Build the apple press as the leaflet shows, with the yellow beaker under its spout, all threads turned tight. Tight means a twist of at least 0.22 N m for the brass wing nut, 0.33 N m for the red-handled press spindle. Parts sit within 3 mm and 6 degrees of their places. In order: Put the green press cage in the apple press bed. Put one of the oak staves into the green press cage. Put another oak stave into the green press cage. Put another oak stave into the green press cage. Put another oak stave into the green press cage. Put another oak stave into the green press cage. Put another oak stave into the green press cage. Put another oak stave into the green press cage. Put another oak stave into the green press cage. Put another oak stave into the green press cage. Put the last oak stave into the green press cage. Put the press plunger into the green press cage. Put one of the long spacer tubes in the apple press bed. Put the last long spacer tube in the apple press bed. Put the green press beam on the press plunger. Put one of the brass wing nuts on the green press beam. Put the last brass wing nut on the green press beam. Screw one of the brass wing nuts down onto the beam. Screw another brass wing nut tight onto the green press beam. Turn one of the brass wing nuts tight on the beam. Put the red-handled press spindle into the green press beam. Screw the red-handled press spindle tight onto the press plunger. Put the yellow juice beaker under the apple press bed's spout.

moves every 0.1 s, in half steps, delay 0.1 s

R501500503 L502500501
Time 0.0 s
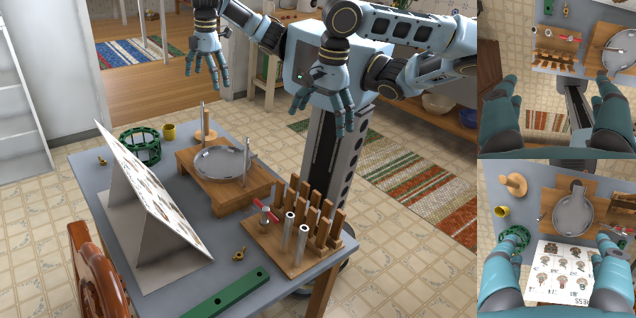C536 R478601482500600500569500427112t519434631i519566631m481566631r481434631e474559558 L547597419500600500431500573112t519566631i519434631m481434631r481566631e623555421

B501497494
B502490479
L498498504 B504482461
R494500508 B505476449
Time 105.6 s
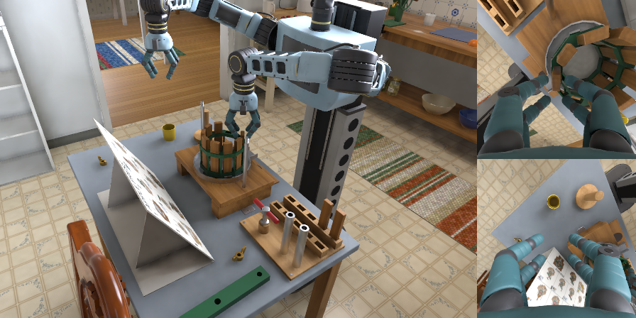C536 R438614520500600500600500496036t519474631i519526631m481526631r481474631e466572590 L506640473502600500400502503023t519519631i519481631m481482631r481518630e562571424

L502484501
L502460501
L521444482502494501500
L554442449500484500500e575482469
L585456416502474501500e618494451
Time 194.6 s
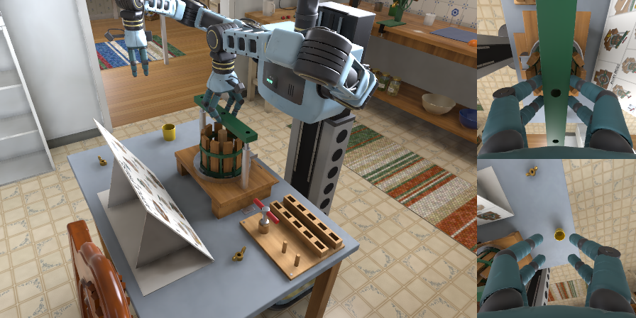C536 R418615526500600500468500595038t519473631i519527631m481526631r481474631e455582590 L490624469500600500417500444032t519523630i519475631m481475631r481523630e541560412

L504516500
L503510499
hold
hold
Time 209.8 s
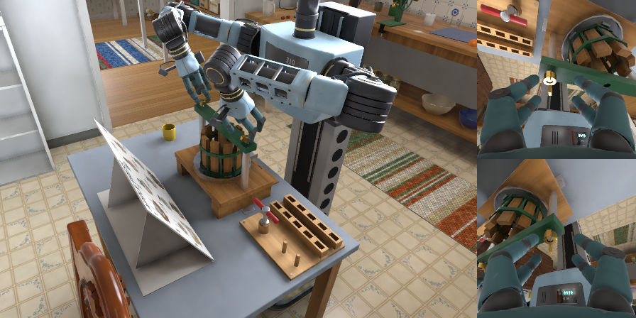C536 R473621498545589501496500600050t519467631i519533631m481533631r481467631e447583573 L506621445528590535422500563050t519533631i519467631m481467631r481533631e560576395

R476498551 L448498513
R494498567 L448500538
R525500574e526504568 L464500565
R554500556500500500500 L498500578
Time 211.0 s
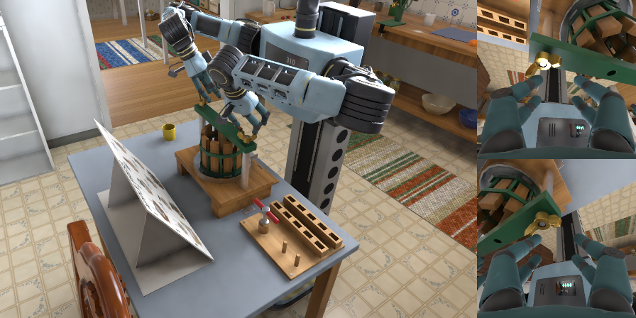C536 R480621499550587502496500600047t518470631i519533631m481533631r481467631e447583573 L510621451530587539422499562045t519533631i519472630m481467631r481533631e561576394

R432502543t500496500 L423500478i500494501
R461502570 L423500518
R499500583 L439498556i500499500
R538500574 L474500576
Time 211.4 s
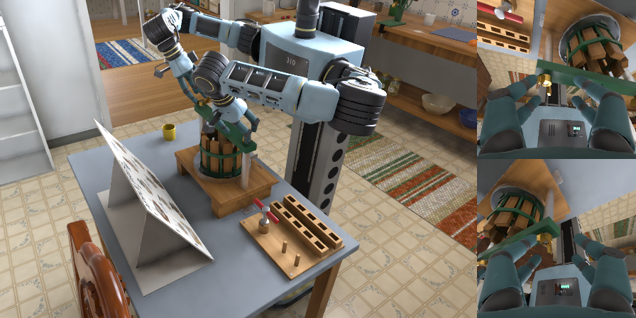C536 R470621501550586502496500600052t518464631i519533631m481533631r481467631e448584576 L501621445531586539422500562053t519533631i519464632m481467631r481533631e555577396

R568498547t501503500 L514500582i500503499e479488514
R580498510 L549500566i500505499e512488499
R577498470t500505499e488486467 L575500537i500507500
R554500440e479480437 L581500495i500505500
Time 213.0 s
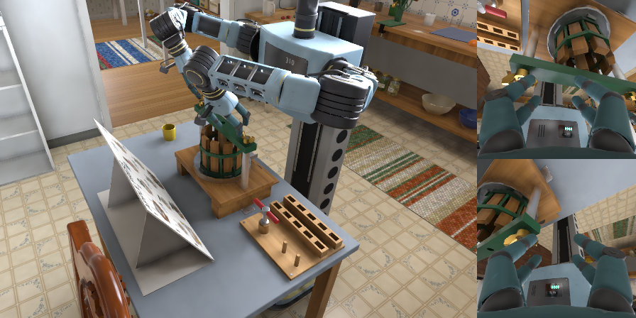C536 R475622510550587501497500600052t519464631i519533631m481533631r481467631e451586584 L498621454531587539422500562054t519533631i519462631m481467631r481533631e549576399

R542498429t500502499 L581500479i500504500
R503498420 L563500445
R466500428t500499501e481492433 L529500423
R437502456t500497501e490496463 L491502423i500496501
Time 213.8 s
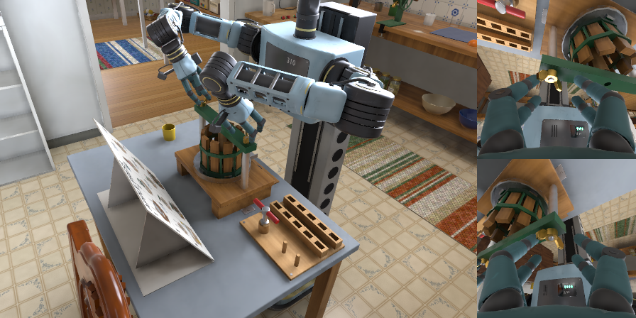C536 R472622498550586502496500600050t519466631i519533631m481533631r481467631e447583573 L505622444531587540422500562050t519533631i519467631m481467631r481533631e559578395

R529500578t500501500 L464498574
R562500555 L503500581i500503499e470488518
R580498519t500504499 L541500573e504488502
R578498480 L569500545i500506499e534492486
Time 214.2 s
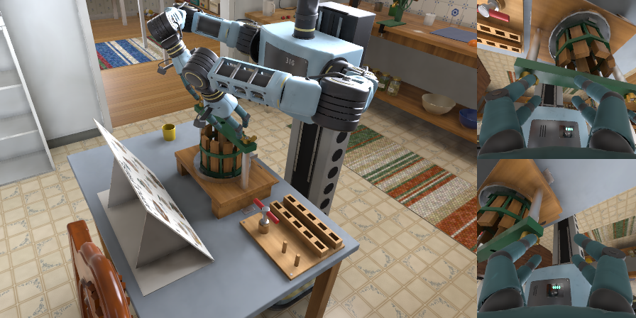C536 R473622509550587501497501600053t519463632i519533631m481533631r481467631e451585584 L497622452531587539422500562055t519533631i519461631m481467631r481533631e549577398

R563498445t500503499 L585500506i500505500e559500474
R528500424t500501500 L577500466
R488500419 L552500435
R455502440t500498501 L515500424i500498501
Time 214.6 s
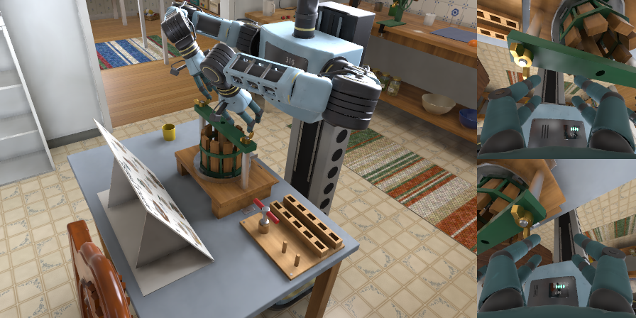C536 R482622504550587502496500600047t519470630i519533631m481533631r481467631e449583578 L507622456531587539422500562046t519533631i519471630m481467631r481533631e556576396

R433502476t500496501 L474502432i500496501
R435502507 L454502454i500495501
R452502522t500497500 L452502479i500495500
R475502521498500508500t500498500 L471500496493500505500i500496500
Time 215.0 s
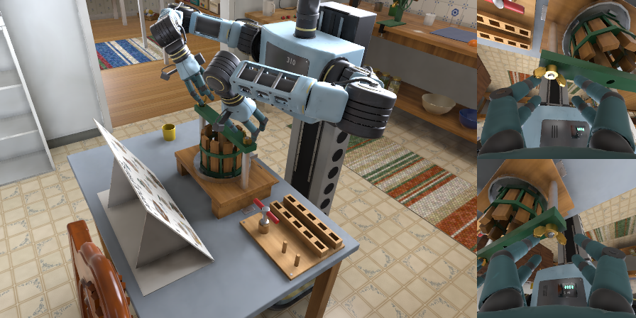C536 R475622497550586502496500600049t519467631i519533631m481533631r481467631e447584572 L507622446531587539422500562048t519533631i519469631m481467631r481533631e560578394

R494502508500500522500 L490502502484500514500
R506502497499500536500 L509502500472500524500
R510504489499500545500t500502500 L517504498466500530500i500502500e532472499
R512504486497500548500 L522504498464502531500i500503500
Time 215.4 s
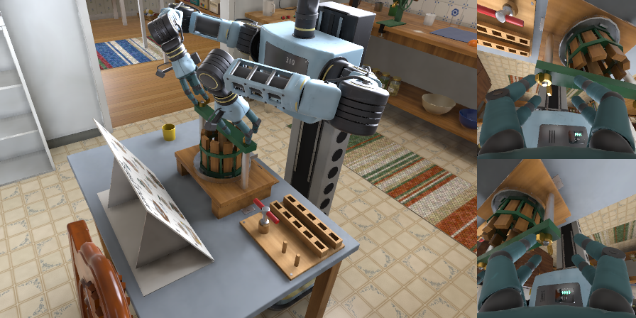C536 R471623499543590502496500600052t519465631i519533631m481533631r481467631e448583574 L503622445526590534421500562053t519533631i519464631m481467631r481533631e559577395

R511504483499500549500e502462479 L522506498462500530500
R511506483499500549500 L522506498461500531500
R511506483499500549500 L522506496461500531500
R512506486498500542500 L518504496468500526500
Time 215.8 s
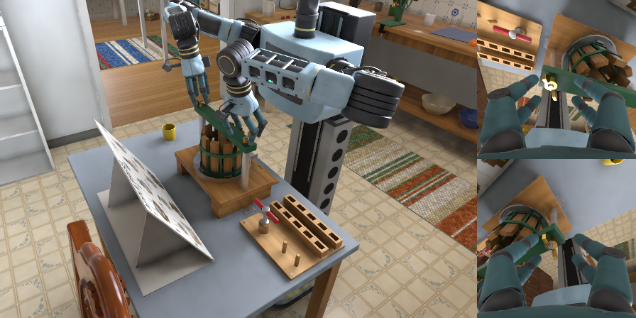C536 R472624497519598501496500600050t519466631i519533631m481533631r481467631e448578571 L506624444512598514422500562051t519533631i519466631m481467631r481533631e564572395

R509502491 L513502498480500517500
hold
hold
hold
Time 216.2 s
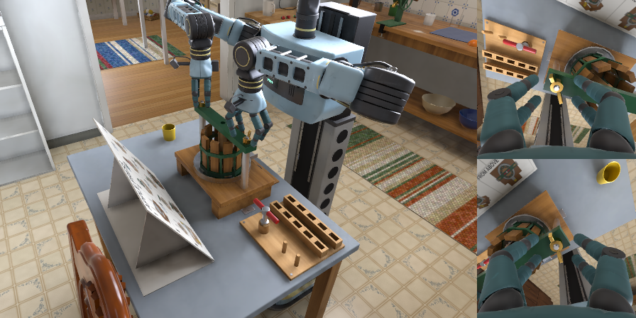C536 R473624495501600500496500600050t519466631i519533631m481533631r481467631e448574567 L508624443500600501422500562051t519533631i519466631m481467631r481533631e567570395

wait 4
L504500502
hold
hold
hold
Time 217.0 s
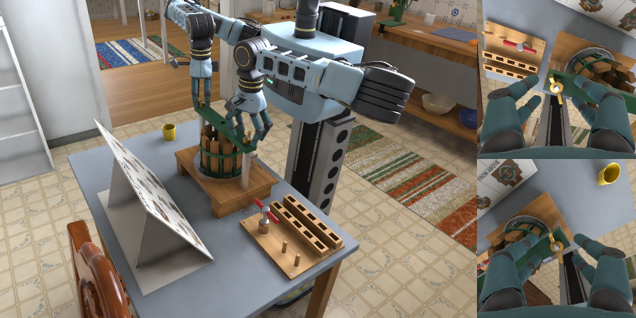C536 R473624495501600500496500600050t519466631i519533631m481533631r481467631e448574567 L508624443500600500422500562051t519533631i519466631m481467631r481533631e567570395

L502500501
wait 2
Rt500505500i500495500m500495500r500505500 Lt500495500i500505499m500505500r500495500
hold
Rt500505500i500495500r500505500 Li500505499
Rt500506500i500495500m500495500r500505500 Lt500496500i500505500m500505500r500495500
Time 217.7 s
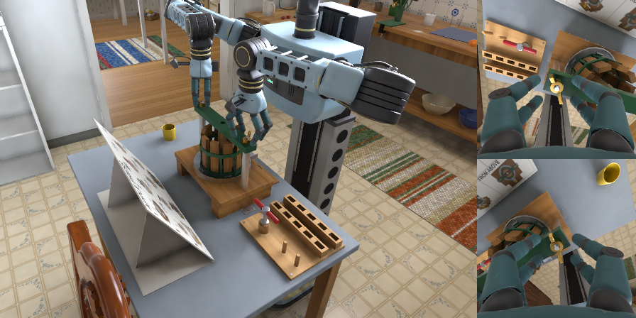C536 R473624495501600500496500600043t519470631i519530631m481529631r481470631e448574567 L508624443500600500422500562043t519529631i519470631m481471631r481530631e567571395

Rt500506500i500495500m500495500r500505500 Lt500496500m500505500r500495500
Rt500506500i500495500r500505500 Lt500496500i500504500
Rt500506500i500495500m500495500r500506500 Lt500496500i500504500m500505500r500495500
Rt500506500i500495500m500496500r500505500 Lt500496500i500504500m500505500r500496500
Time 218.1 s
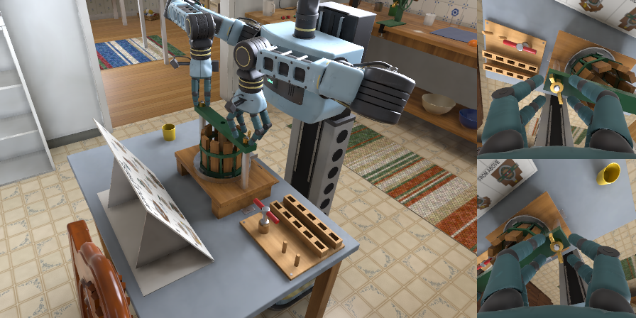C536 R473624495501600500496500600031t519477631i519525631m481525631r481476631e448574567 L508624443500600500422500562035t519525631i519474631m481475631r481525631e567571395

Rt500506500i500495500m500496500r500505500 Lt500496500i500504500r500496500
Rt500506500i500495500m500496500r500505500 Lt500496500i500504500m500504500r500496500
Rt500506500i500495500m500496500r500505500 Lt500496500i500504500m500504500r500496500
Rt500501500i500495500m500496500r500505500 Lt500496500i500504500m500504500r500496500
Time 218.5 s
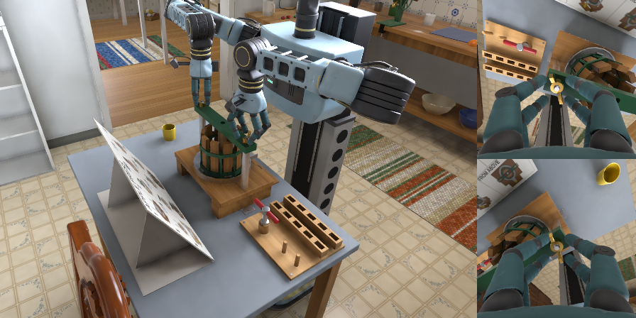C536 R473624495501600500496500600019t519484632i519519631m481520631r481481631e448574567 L508624443500600500422500562025t519520631i519478631m481480631r481520631e567570395

Ri500495500m500496500r500505500 Lt500496500i500504500m500504500r500496500
Ri500495500m500496500r500505500 Lt500496500i500504500m500504500r500496500
Ri500495500m500501500r500505500 Lt500496500i500504500m500504500r500501500
Ri500495500r500505500 Lt500496500i500499500m500504500r500501500
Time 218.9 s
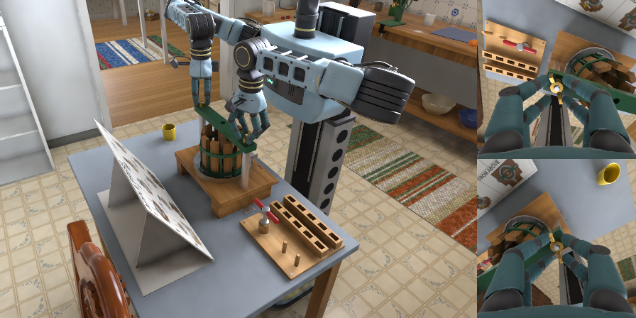C536 R473624495501600500496500600014t519483632i519514631m481517631r481487631e448574567 L508624443500600500422500562016t519515631i519483631m481485631r481517631e567570395

Ri500495500r500505500 Lt500496500m500504500
Ri500495500r500505500 Lt500496500i500498500m500504500
Ri500495500r500505500 Lt500496500m500504500
Rt500506498i500494497m500493498r500506497 Lt500496500m500499500
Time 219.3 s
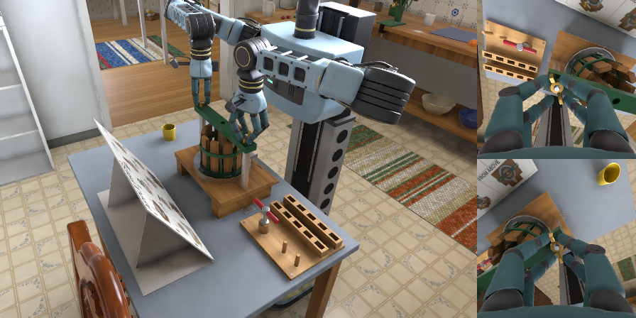C536 R473624495501600500496500600009t519483632i519509631m481519631r481492631e448574567 L508624443500600500422500562013t519511631i519482631m481488631r481519631e567570395

Rt500516493i500480489m500478491r500520488 Lt500496500
Rt500525487i500470478m500466481r500530478 Lt500496500
Ri500470478m500468481r500529478 Lt500501500i500501500m500501500r500498500
Rt500517492i500477484m500477488r500522485 Lt500495497i500511496m500512495r500487496
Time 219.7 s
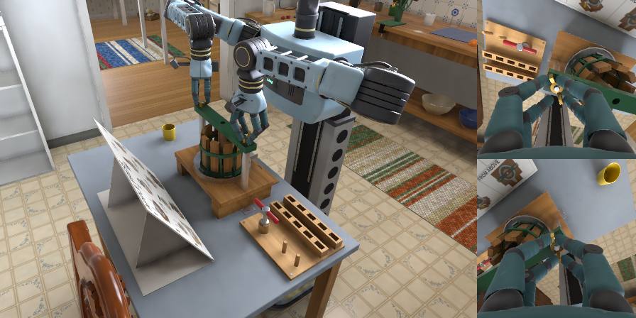C536 R473625495501600500496500600000t518488630i519504629m481513630r481497629e448574567 L508624443500600500422500562008t519506631i519482631m481488631r481519631e567571395

Lt500498500i500504500m500504500r500495500
Lt500498501i500500501m500503501r500501500
Rt500516492 Lt500502501i500498501m500497502r500499500
Ri500477485 Lt500492495i500515493m500513493r500483492
Lt500483489i500529485m500526483r500470484
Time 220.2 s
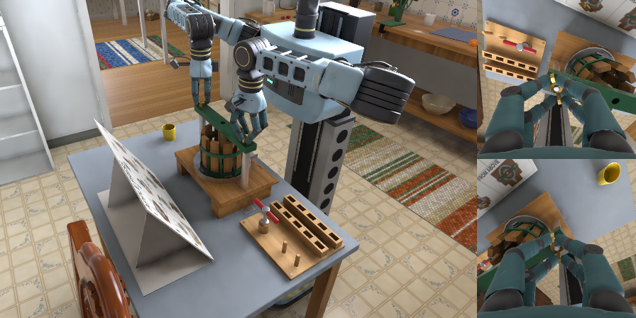C536 R473625495501600500496500600000t518488630i519504629m481513630r481497629e448574567 L508624443500600500422500562006t519506631i519484631m481493631r481516631e567570395

Lt500486492i500522489m500520488r500476488
R502498501499524502500 L504498500499526502500i500521489m500519488r500477488
R502498501499568502500 L504498500499570502500t500484491i500524487m500523485r500474486
R502498501500612500500 L504498500500612500500t500482489i500528484m500526482r500471483e495512497
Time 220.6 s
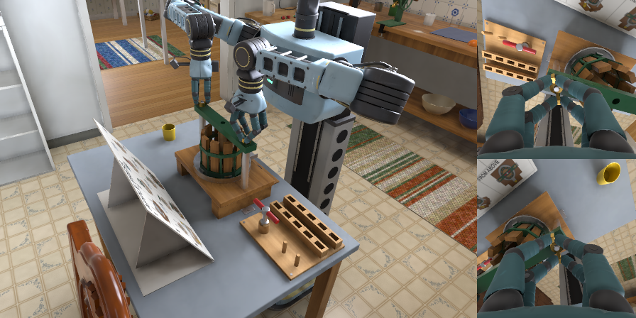C536 R473625495501600500498500600000t518488630i519504629m481513630r481497629e448574567 L508625443500600500423500564000t519504629i519488629m481496629r481512630e567571395

R502498501500640500500t500517492i500475483m500475487r500524484 L502498501500638500500t500480487i500531481m500529479r500468480
R502498501500652500500t500520490i500472480m500472484r500527481e510476503 L502498501500652500500t500479486i500532479m500530477r500466478
R502498501500656500500t500522488i500470477m500468480r500529478 L502498501500656500500
R504498502500658500500t501524487i500469476m500466478r500529477 L502498501500658500500m500529478r500465477e493516496
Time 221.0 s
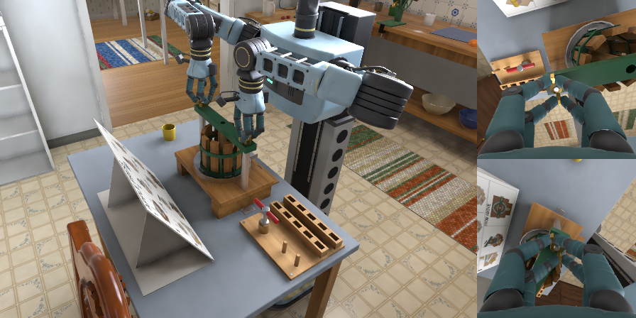C536 R473625495500600500557500582000t518487630i519503629m481514630r481498629e449572568 L508625443500600500475500597000t519503629i519487630m481497629r481513630e567573394

R504498502500658500500m500465477r500528478 L502498501500660500500
R504498502500634500500i500472478m500464477r500527479 L502498501500636500500t499482489i500535478m500527479r500464476
R502498501500592500500 L502498501500592500500t499483489i500536477r500463475
R502498501
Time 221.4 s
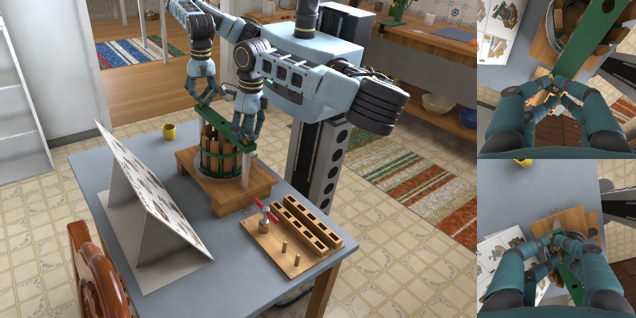C536 R473625495500600500599500516000t518486630i519502629m481515630r481499629e451568568 L508625443500600500552500585000t519502628i519486630m481497629r481513630e566576393

hold
hold
hold
hold
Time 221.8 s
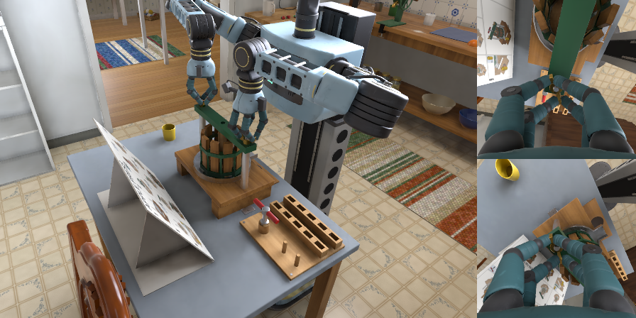C536 R473625495500600500600500496000t518486630i519502629m481515630r481499629e451568568 L508625443501600500568500574000t519502628i519486630m481497629r481513630e565577393

Rt500513494i500484490m500480491r500515490 Lt500491495i500519491m500515491r500480490
Rt500499500i500499500m500499500r500499500 Lt500499500i500499500m500501500r500501500
Rt500498500i500502500m500502500r500498500 Lt500502500i500498500m500498500r500502500
R502498501t500496500i500504500m500504500r500496500 Lt500504500i500496500m500496500r500504500
Rt501494500i500514500m500507500r500486500 Lt500515501i500490500m500486500r500510500
Rt501493500i500518501m500509500r500482501 Lt500529501i500475500m500469500r500525499
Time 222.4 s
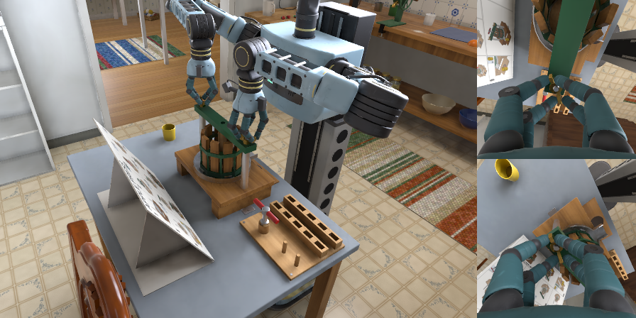C536 R473625495500600500600500496007t518482630i519505629m481518630r481495629e451568568 L508625443500600500568500573007t519505629i519482630m481494629r481517631e565577393

Rt501496501i500514502m500506501r500486502 Lt500532503i500466501m500462502r500533500
Rt500500501m500500501 Lt500540501i500461500m500459501r500538500
Rm500497501 Lt500535501i500470500m500466501r500527501
Rt500502500m500496500 Lm500474500r500520500
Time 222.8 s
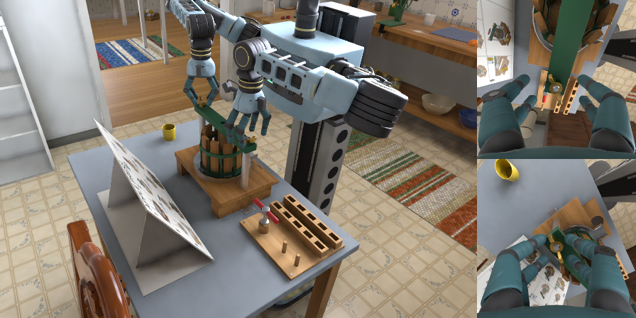C536 R473625495500600500600500495026t519478631i519520631m481524631r481480631e451568568 L508625443500600500569500573082t519546632i519447632m481455632r481551632e565577393

Lt499514499m500485499
Lr500505499
hold
hold
hold
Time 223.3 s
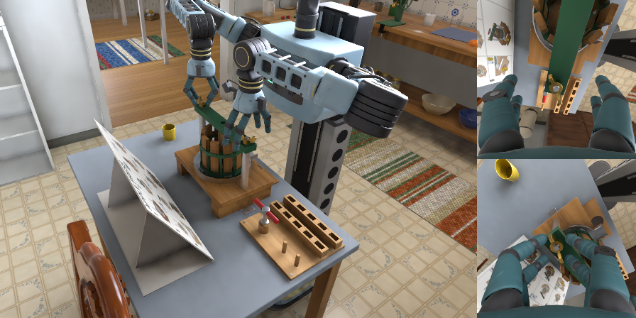C536 R473625495500600500600500495025t519479631i519521631m481521631r481480631e451568568 L508625443501600500569500573112t518566631i519434631m481435631r481565631e565577393

hold
R502484501 L504484502
R502462501 L504462502
R483446523 L499448479499482502500
R451446563e517510572 L492452442502446501500
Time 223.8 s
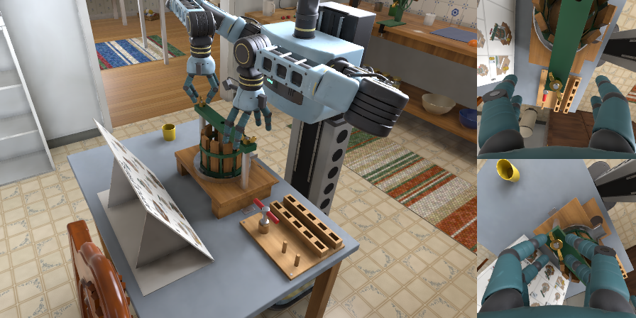C536 R473622495500600500600500495025t519479631i519521631m481521631r481480631e451567568 L508622443500600500569500573112t518566631i519434631m481435631r481565631e565576393

R422458601e524534610 L478468400500414500500
R404472623e532552625 L462488374500396500500
R407484621 L459520370498394499500
R422490601 L471562379497398501500
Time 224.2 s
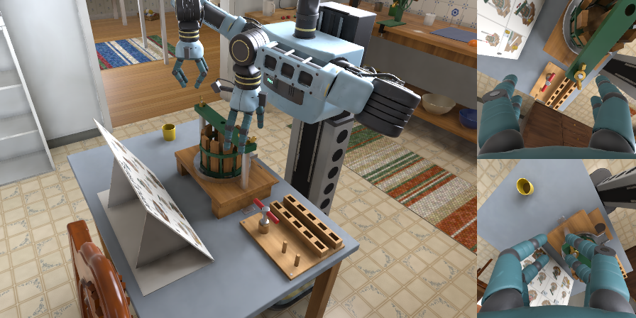C536 R461615509500600499600500495025t519479631i519521631m481521631r481480631e454571582 L504617429500600501533499594112t518566631i519434631m481435631r481565631e570576393

R447496571 L496600401497406501500e539538486
L525628427497412501500e550548486
R488498519 L556634457497422501500e567550488
L587628489499432502500e587550494
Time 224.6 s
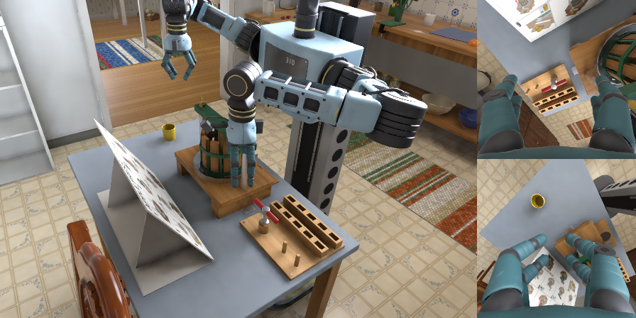C536 R453614519501600499600499495025t519479631i519521631m481521631r481480631e458577594 L503631414500600501484499599112t518566631i519434631m481435631r481565631e575581391

L607614515499440502500
L619604531500446500500
L605598532500458500500
L575596526500472500500
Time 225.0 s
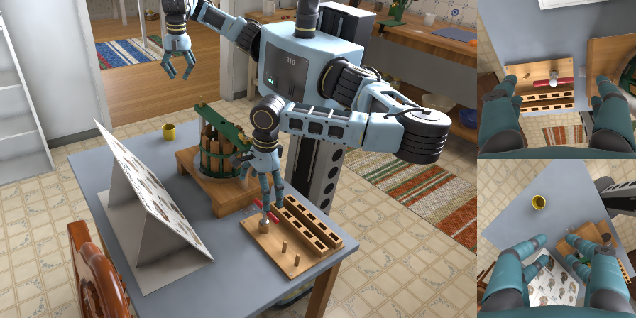C536 R452614520500600500600500495025t519479631i519521631m481521631r481480631e458578594 L519650415499600500453500588112t518566631i519434631m481435631r481565631e590589390

R502500501 L542588515500484500500
L519576510
L509556505
L505534503
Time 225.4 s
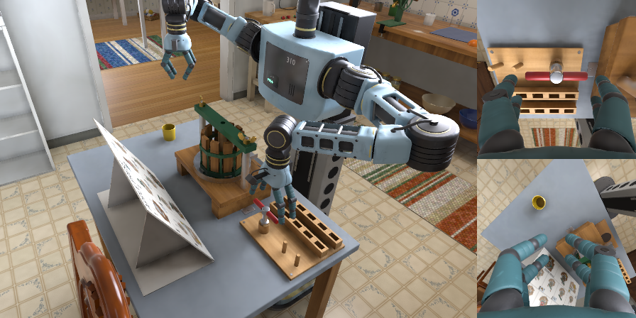C536 R452614520500600500600500495025t519479631i519521631m481521631r481480631e458578594 L526663417500600500444500583112t518566631i519434631m481435631r481565631e597594392

hold
hold
hold
hold
hold
